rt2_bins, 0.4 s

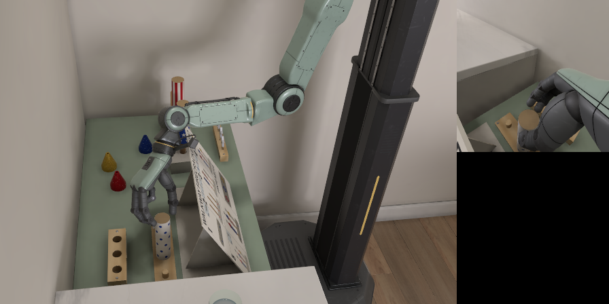R 591 279 167, -21 41 -89, 89 46 0, 48, tips 19 22 149, 31 89 150, 8 89 150, -13 48 79. Base. Camera 645 1286 1195, -17 -76 -63, -98 18 5

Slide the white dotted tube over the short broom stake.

0 127 130 111 128 128 128 184 128 131 128 128 123 128 128 123 128 128 128 128 128 128 128
